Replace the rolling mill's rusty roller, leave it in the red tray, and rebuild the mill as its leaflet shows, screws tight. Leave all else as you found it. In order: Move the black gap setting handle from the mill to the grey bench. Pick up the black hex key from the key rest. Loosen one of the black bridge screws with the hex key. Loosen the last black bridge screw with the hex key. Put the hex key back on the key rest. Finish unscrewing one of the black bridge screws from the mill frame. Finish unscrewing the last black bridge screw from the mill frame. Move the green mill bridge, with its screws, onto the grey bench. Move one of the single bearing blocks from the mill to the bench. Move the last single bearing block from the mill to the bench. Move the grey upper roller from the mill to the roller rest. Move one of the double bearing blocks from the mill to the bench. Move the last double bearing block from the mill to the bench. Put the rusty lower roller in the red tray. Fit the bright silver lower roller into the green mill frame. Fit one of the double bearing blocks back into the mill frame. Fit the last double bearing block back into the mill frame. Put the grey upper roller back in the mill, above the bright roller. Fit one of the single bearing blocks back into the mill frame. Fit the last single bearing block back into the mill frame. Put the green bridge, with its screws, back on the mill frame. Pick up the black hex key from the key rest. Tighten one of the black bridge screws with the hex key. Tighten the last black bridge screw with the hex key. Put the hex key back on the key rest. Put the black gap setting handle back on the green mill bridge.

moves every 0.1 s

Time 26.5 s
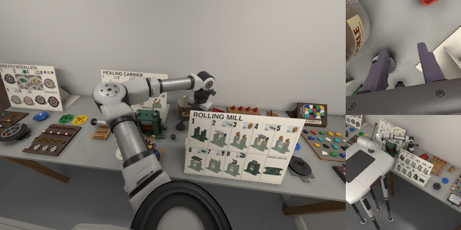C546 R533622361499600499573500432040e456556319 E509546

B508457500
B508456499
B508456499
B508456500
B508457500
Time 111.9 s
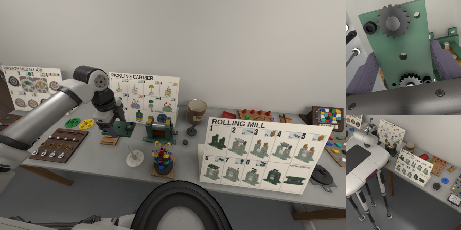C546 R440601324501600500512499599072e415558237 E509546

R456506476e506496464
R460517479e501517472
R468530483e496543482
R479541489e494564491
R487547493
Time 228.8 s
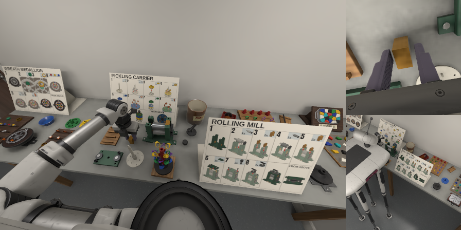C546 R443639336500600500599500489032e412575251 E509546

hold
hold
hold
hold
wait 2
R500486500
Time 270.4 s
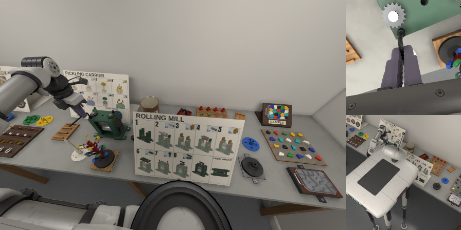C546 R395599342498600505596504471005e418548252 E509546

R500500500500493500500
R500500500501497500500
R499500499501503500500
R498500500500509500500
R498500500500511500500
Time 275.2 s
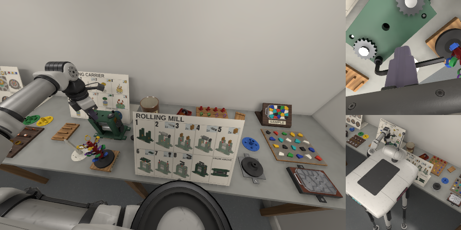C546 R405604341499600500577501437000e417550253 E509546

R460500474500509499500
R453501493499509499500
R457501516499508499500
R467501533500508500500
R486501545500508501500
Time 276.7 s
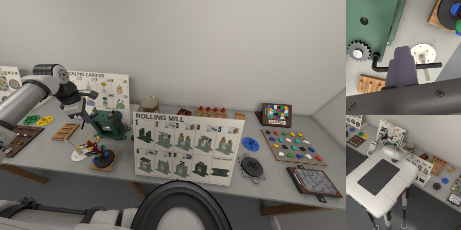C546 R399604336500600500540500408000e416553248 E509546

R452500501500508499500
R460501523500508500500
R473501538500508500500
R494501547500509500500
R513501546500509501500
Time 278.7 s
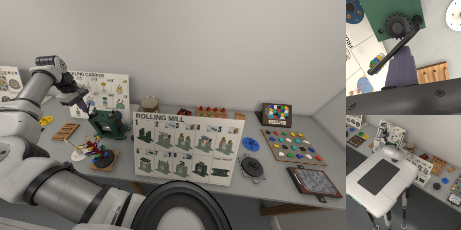C546 R390604357500600499479500402000e418558271 E509546

R547499510501508501500
R547499488501509500500
R540499470500508500500
R523499455500506500500
R504499448
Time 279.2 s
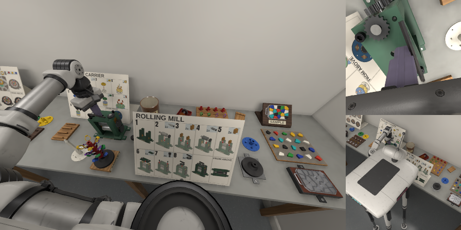C546 R409604345499600500466500406000e416557258 E509546

R482500451500501499500
R466500461
R457500476
R456500491
R463501503
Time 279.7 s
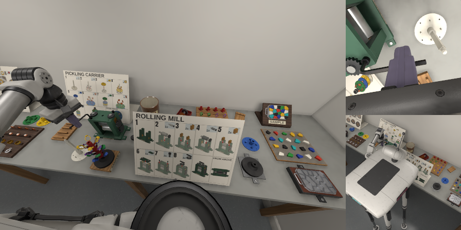C546 R391604331501600500466501406000e414558244 E509546

R471501510
R477501513
R481501513
R483501512
R484501513
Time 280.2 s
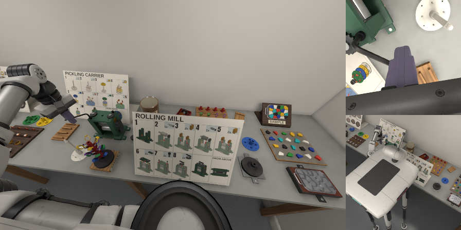C546 R383604338501600500465500406000e414559254 E509546

R486501514
R487501516
R489501517
R490501519
R492501520
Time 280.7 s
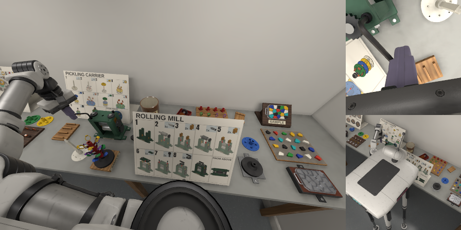C546 R380604344501600499465499406000e415560263 E509546

R494502521
R496502522
R497502522
R497502518502500501500
hold
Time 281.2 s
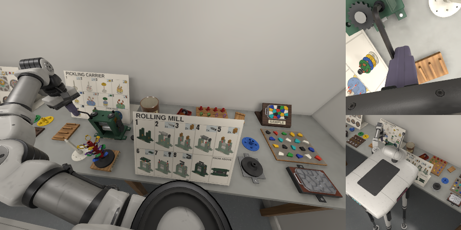C546 R380604350501600498466499406000e417560271 E509546

hold
hold
R499502516
R500502519
R500502519
hold
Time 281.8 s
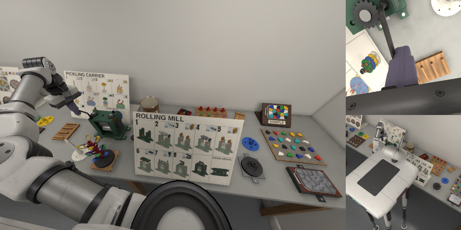C546 R380604352501600498465498406000e418560273 E509546

hold
hold
R496501504
R494499496503500501500
R495488495502500501500
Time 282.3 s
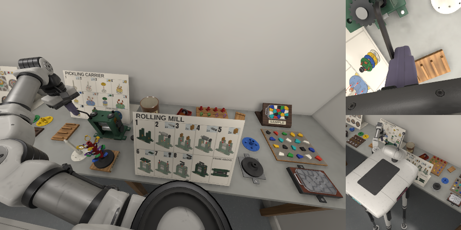C546 R379603349501600499465499406000e418559270 E509546

R501475496
R513474497500500498500
R523484498498500496518
R526493498498500495500
R525497498498500496500
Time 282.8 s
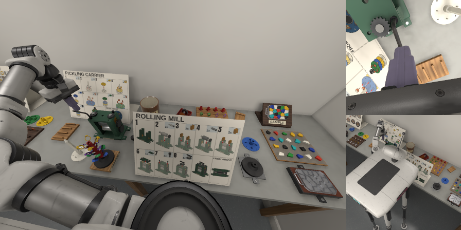C546 R388594348506600498465500406000e418555268 E509546

R515499498499500497500
hold
hold
R500500500
hold
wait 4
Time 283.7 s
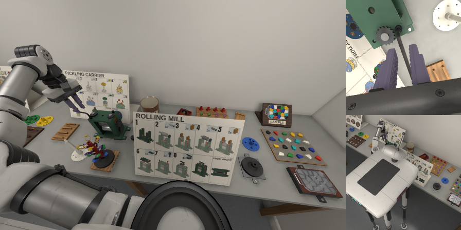C546 R390594348507600497465500406018e418555267 E509546

R500507501500496501500
R500515502500492501500
R500520502500493500500
R501519502
R501512501500499500500
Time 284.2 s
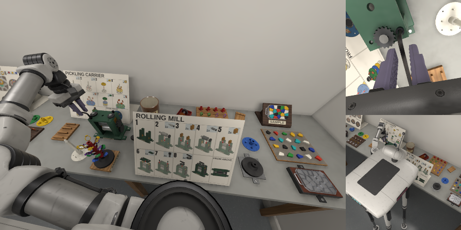C546 R390601349507600498473500404018e417558266 E509546

R500505500
hold
R500500500500500500482
hold
hold
hold
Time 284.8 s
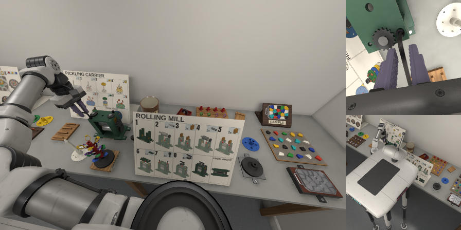C546 R391602349507600498473500404011e417559266 E509546

hold
hold
hold
hold
R500498500501500504500
R501496500502500507500
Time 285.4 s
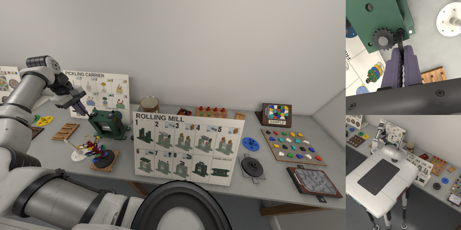C546 R391602349505600498473499404005e417558265 E509546

R500491500502500505500
R501486500501499502500
R503487500500494501500
R506490501500489500500
R508494502500485500500
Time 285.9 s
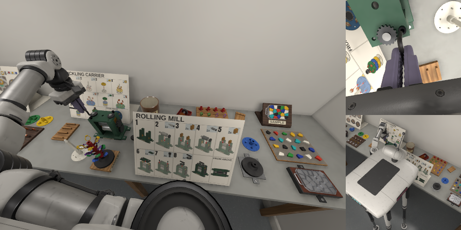C546 R392597349500600500481500402005e417555264 E509546

R510496502500482500500
R510497502500481500500
R510496502500481500500
R510496502500481500500
R511497502501481500500
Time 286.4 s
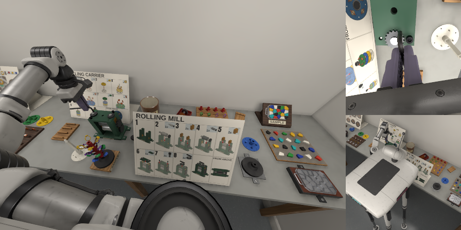C546 R397595350499600500515500401005e418552263 E509546

R510497502501481499500e502492499
R510497502500481499500e502492500
R510497502500481500500
R510498502500481500500
R510498502500481500500
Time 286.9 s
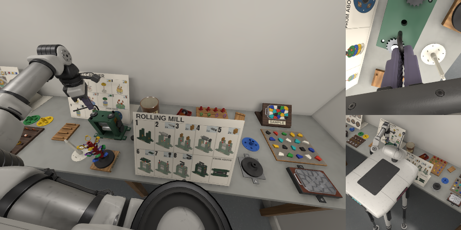C546 R402594351500600500549501413005e419549263 E509546

R511498503500481500500
R511499502500481500500
R510499502500481500500
R510499502500481499500
R511499502500481499500
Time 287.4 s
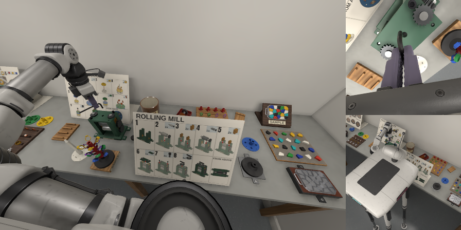C546 R408593352500600500576500435005e420547263 E509546

R511499502500481500500
R510500503500481500500
R511500503500481500500
R511500502500481500500
R510500502500481500500
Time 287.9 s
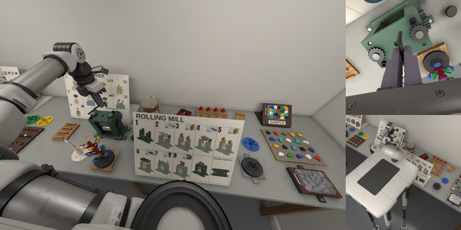C546 R414593354500600500594500465005e421544264 E509546

R509500502500482500500e501500502
R508502502500485500500e498506502
R506504501500490500500e497509501
R503503500500495500500
hold
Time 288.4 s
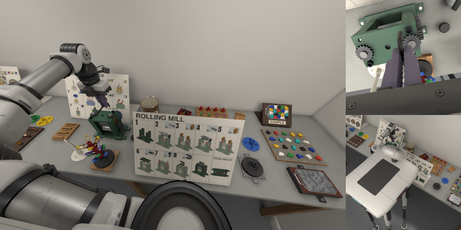C546 R417594354500600500599500488005e420546264 E509546

hold
hold
R500502499500504500500
R502503498500508500500
R503504497500512500500
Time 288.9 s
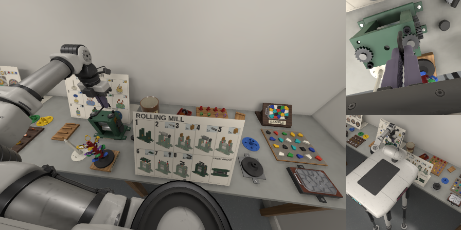C546 R418595354500600500598500480005e420546264 E509546

R503505497500514501500
R502505497500514501500
R502505498500511500500
R501507498500506500500
R499509497
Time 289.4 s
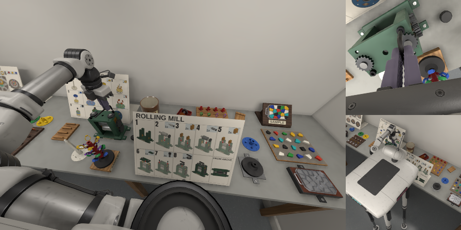C546 R419598352499600500593501462005e419548262 E509546

R498509498
R499507499500500500500
hold
hold
hold
R501502501
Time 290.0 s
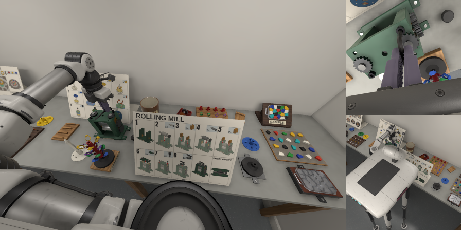C546 R418600352499600501593502462005e418549261 E509546

hold
R502502502
R501502502
R501502502
R500500501500496500500
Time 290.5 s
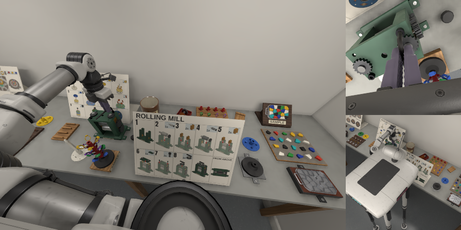C546 R419600352499600500593501463005e419549262 E509546

R500500500500493500500
R499500500501497500500
R498500499501503500500
R498500500500509500500
R498500500500512501500
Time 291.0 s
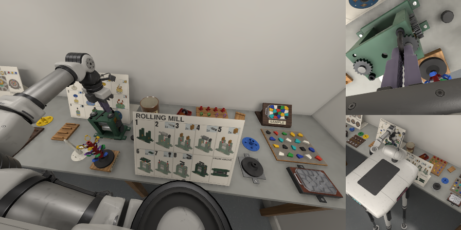C546 R419600352499600500591501459005e418550262 E509546

R499501500500504501500
R501502499500495500500
R501502499499493500500
R500502500
hold
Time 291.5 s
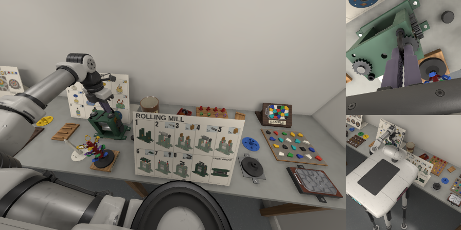C546 R419601352499600500593501462005e418550262 E509546

hold
hold
R500501500500500500511
hold
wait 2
R501499499
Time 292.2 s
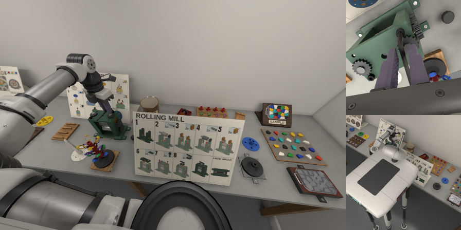C546 R419601352499600500593501462016e418550262 E509546

R503491497
R507484493
R514490486500500499500
R517503481500500499484
R511516486500500499500
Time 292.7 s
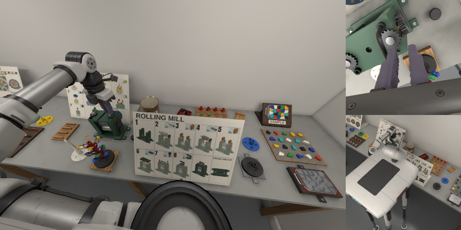C546 R425599346499600500593501462016e418548257 E509546

R502521494
R498516499
hold
hold
hold
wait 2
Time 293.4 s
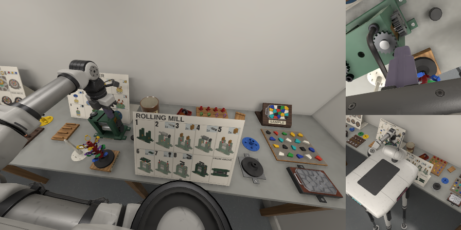C546 R424604345500600500593500462000e417550255 E509546

R484500501500503500500
R469500504500505500500
R463501517500507500500
R468500533500508500500
R485500544500508500500
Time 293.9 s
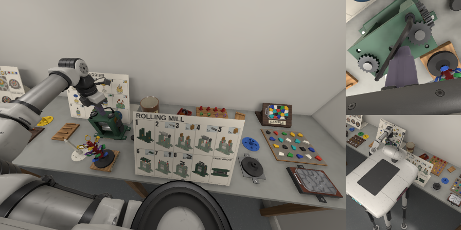C546 R411604352501600500589500454000e417553263 E509546

R504501547500509500500
R525500540500509501500
R540500527500508501500
R547499505501508501500
R545499484501509500500
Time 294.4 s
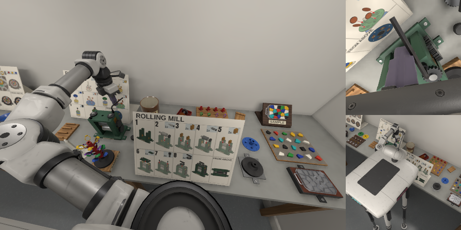C546 R424604368500600500580500441000e422554278 E509546

R531499466501509500500
R514499455500508500500
R491500453500508500500
R473500460500508499500
R458500478499508499500
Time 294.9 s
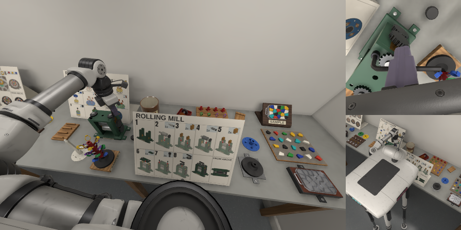C546 R427604348500600501570501429000e417553258 E509546

R452501497499509500500
R458501520499509500500
R470501536500508500500
R491500546500508500500
R511501547500508500500
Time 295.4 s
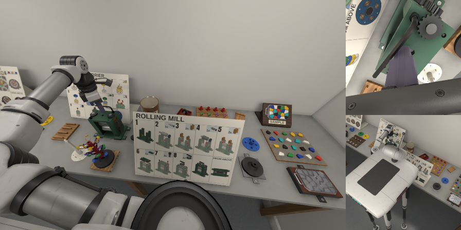C546 R410604359501600500558499419000e418556269 E509546

R532500537500509501500
R544500520500509501500
R547499498501508501500
R542499478501508500500
R526499461501508500500
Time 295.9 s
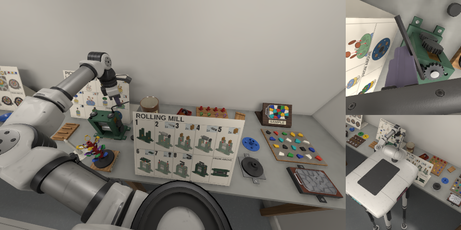C546 R430604365500600500545500411000e420555275 E509546

R507499453500508500500
R484500455500508500500
R467500465499509499500
R455500485499509499500
R453500505499508499500
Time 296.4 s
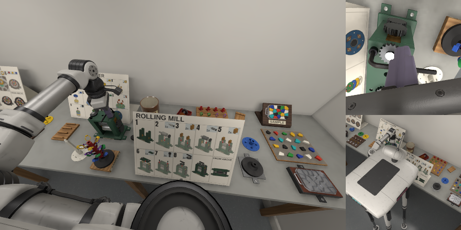C546 R421604346500600500530500405000e416556257 E509546

R462501526500508500500
R476501540500508500500
R498501547500509501500
R518501545500509501500
R536500532500508501500
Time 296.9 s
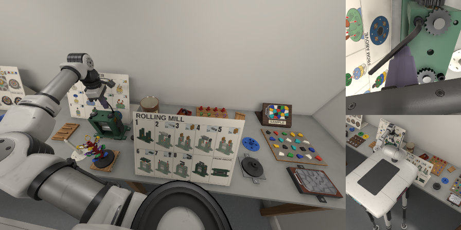C546 R413604365501600500515500401000e420558276 E509546

R546499513500508501500
R546499490501508500500
R538499471501509500500
R519499457500509500500
R499500452500508500500
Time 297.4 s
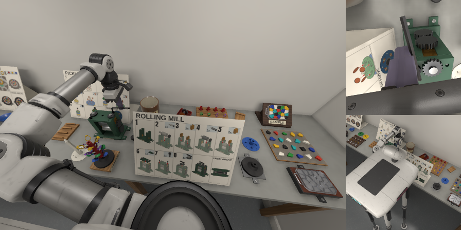C546 R432604358499600500499500400000e418557270 E509546

R478500458500508499500
R462500471499508499500
R453500492499508499500
R454501512500508500500
R466501532500509500500
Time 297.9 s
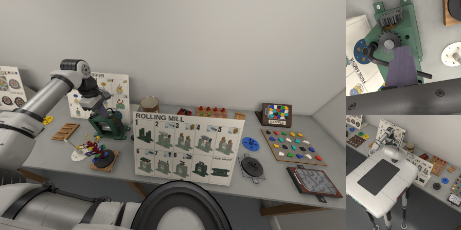C546 R414604349500600500485500401000e415559259 E509546

R483500544500509500500
R505500547500508501500
R525500541500508501500
R541500525500509501500
R548500506500509501500
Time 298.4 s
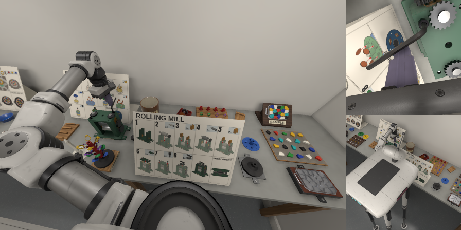C546 R419604368500600499469500405000e421560279 E509546

R545499484501508500500
R537499466501507500500
R518499453500506500500
R499500449
R478500454500501499500
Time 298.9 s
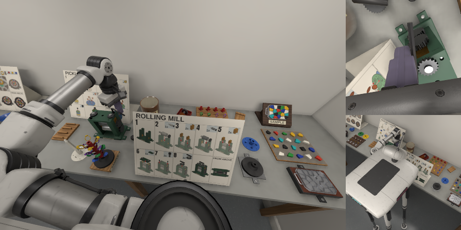C546 R433604351499600500458500409000e416559263 E509546

R462500464
R455500480
R456501495
R463501506
R471500512
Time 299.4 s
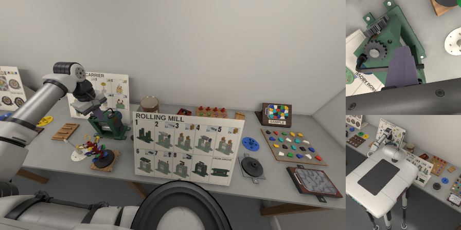C546 R413604343501600500457501410000e414561253 E509546

R477500515
R481500515
R483500515
R485500515
R486500516
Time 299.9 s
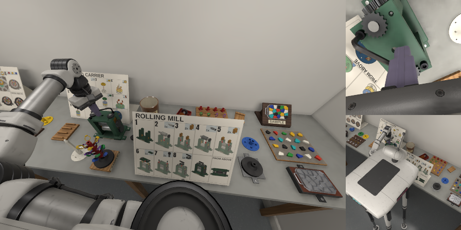C546 R407604350501600499457500410000e415561262 E509546

R488500517
R489501518
R491501520
R492501521
R494501522
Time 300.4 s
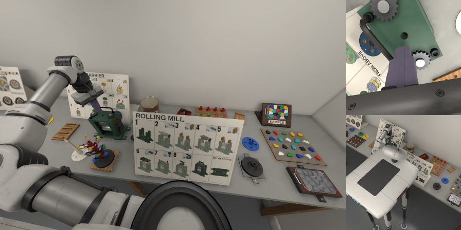C546 R405604357501600499457499410000e417561270 E509546

R496501522
R498501522
R498501518
R497501514502500501500
hold
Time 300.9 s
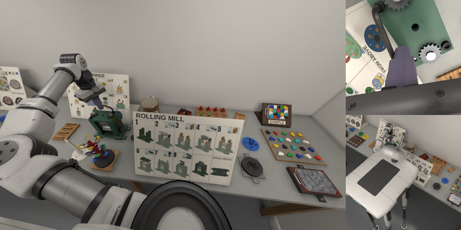C546 R405604361501600498457498410000e418561275 E509546

hold
R499501516
R501501519
R501501519
hold
